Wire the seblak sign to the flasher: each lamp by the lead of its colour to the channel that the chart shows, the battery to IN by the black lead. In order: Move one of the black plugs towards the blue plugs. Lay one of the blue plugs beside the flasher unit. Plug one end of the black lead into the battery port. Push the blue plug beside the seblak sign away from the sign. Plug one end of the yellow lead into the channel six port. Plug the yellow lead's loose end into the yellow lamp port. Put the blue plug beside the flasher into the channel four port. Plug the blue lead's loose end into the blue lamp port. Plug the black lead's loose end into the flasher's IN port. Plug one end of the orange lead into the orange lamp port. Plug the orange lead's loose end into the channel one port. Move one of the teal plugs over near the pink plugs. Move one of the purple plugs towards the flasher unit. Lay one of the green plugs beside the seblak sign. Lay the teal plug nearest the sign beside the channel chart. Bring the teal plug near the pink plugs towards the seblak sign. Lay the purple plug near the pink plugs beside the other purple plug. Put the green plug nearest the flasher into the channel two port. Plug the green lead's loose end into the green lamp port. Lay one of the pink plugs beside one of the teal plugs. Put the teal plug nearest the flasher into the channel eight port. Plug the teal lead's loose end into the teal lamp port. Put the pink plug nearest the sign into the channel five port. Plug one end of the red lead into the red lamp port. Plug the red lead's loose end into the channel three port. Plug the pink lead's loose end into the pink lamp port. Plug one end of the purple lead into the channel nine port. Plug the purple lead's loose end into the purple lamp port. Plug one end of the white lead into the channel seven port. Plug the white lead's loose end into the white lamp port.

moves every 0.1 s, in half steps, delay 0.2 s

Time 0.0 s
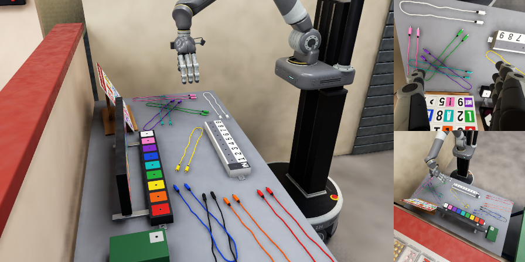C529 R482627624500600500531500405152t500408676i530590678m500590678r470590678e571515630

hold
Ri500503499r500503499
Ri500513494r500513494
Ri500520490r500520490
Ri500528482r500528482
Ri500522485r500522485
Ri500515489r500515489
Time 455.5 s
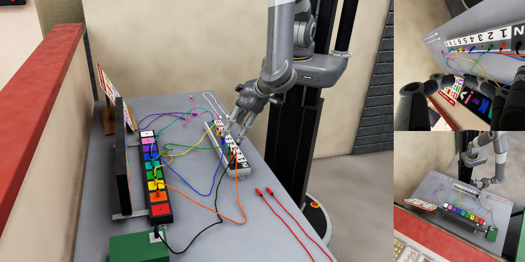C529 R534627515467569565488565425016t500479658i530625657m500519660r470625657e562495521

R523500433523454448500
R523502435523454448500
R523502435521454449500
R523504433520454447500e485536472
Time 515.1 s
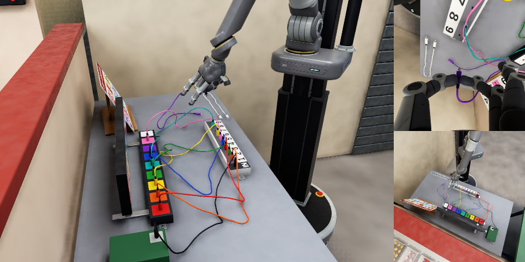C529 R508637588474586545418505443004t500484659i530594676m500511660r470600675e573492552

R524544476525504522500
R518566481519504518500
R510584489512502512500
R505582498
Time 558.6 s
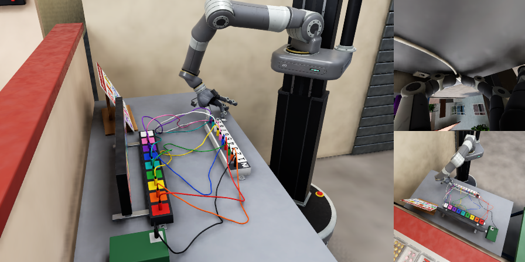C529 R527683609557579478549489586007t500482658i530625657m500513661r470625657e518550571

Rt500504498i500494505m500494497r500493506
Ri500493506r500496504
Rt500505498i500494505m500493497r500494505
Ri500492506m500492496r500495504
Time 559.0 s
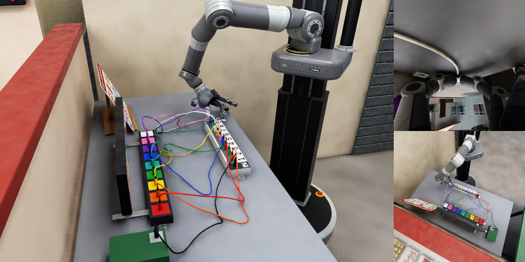C529 R527683609557579478549489586005t500483658i530620661m500511659r470619662e518550571

Rt500506497i500493505m500491496r500498502
Rt500507497m500490495
Rt500507496i500494505m500489494
Rt500508496i500494504m500488493
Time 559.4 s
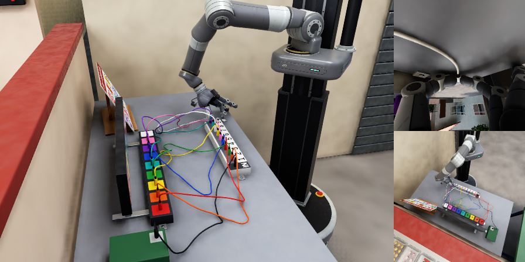C529 R527683609557579479549488586005t500483658i530617664m500511660r470614666e518551571

Ri500495503m500487493
R500502500t500509495i500499501m500486492
Ri500495503
Rt500510495i500494504m500485491r500499500
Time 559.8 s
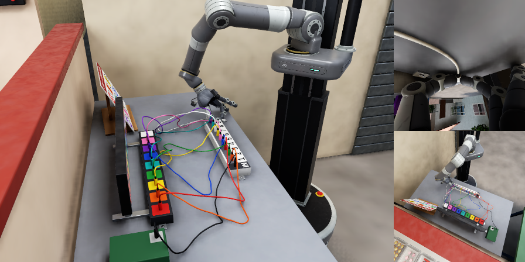C529 R527683609557579479549487586005t500483658i530616664m500511660r470616664e518551570

Rt500505498i500497502m500492496
R499500498t500499500i500501500m500499500r500501500
Rt500498500m500501500r500501500
R500500500r500500501
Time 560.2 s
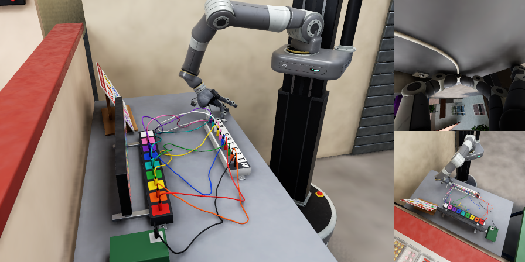C529 R527683609557579479549487586004t500483658i530616664m500511660r470615665e518550570

Ri500501499r500500501
Rm500501500
Ri500502498
Ri500499500r500501499
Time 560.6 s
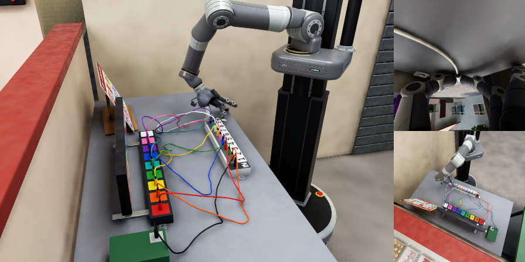C529 R526683609557579479549488586007t500482658i530618663m500512660r470615665e518550571

Rt500501500i500497502
Rt500506500i500506495m500494500r500509492
hold
Rt500501499m500499499
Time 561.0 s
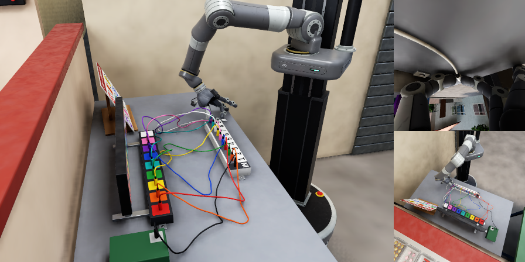C529 R527683609557579478549488586007t500482658i530618663m500512661r470616664e518550571

Rt500506496i500499500m500489492r500501500
Rt500513491i500494505m500478483r500495504
Rt500519487i500492506m500470477r500493506
Ri500492506r500492506
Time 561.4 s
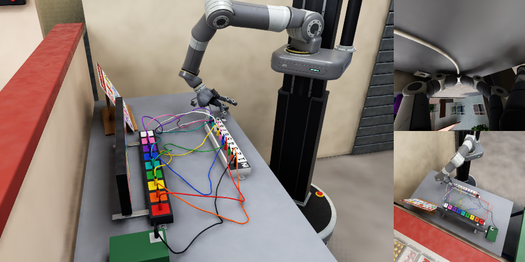C529 R526683609557579478549489586005t500483658i530622659m500511661r470624658e518550571

Rt500518488i500492506m500473480r500492506
Rt500517489i500492505m500474482r500492506
Rt500519487i500492505m500472479r500492505
Rt500520486i500492505m500469477r500492505
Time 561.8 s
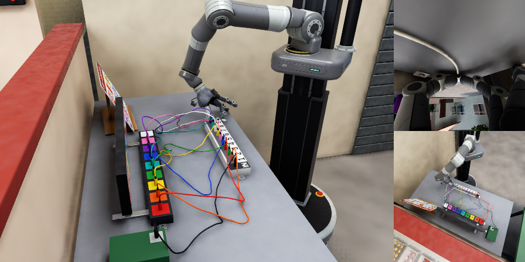C529 R526682609557579479549488586004t500484659i530616664m500511661r470614665e518550571

Ri500492505r500492505
Ri500492505r500492505
R500500500r500492505
R500500504i500492505r500492504
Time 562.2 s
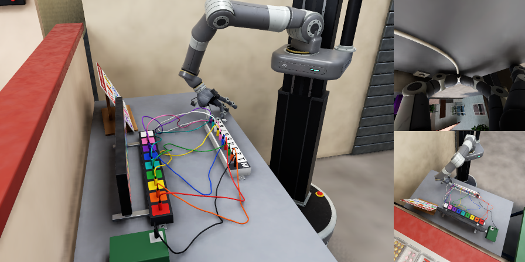C529 R526682609557579479549487586004t500484659i530613665m500511661r470605671e518550570

R499502507
R498502510i500492505
R497504508i500492505r500498501
R498504505
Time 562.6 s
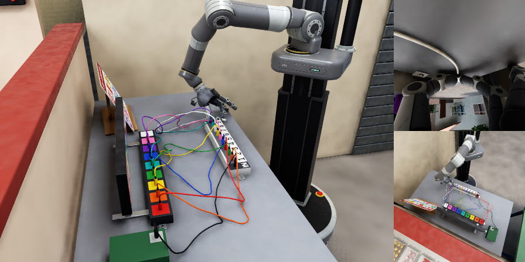C529 R526682610557579479549487586004t500484659i530609668m500511661r470596676e518550571

Ri500492504
hold
hold
R500500500500500500500
hold
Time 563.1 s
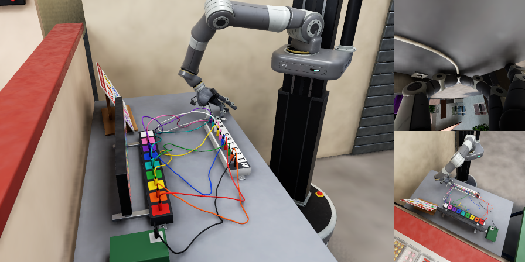C529 R526682611558579480549486586004t500484659i530606669m500511661r470595676e518551571

hold
hold
R500500500500500500500
hold
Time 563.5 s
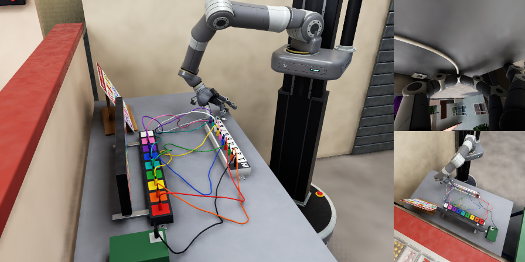C529 R526682611558579481550485586004t500484659i530604671m500511661r470595676e518551571

hold
Rt500521485i500496502
hold
R500502500496496502500t500512492i500498501m500482488
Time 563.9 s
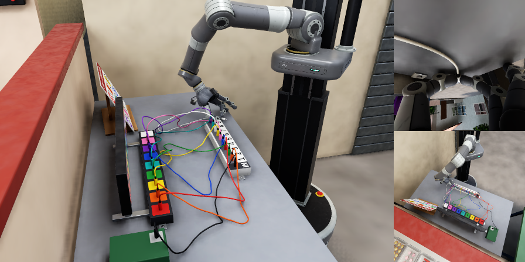C529 R526682611558579481550484585004t500484659i530603671m500511661r470595676e518551570

R499504498492490501500t500501499i500501500m500498499
R498506496492486501500t500498500m500501500
R499506498495484502500t500497500i500498501m500503500
R500506500496486502500t500496500i500497502m500503500
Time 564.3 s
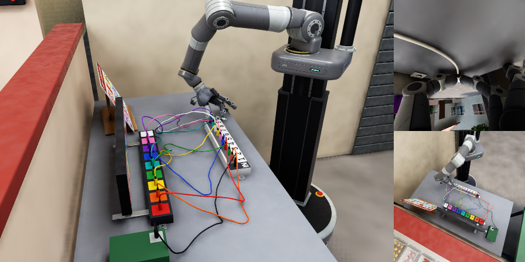C529 R526682611559579482546486588004t500484659i530606670m500511661r470595676e518551570

Rt500498500i500496502m500503500
Rm500502500r500502499
Ri500494503
Rm500501500
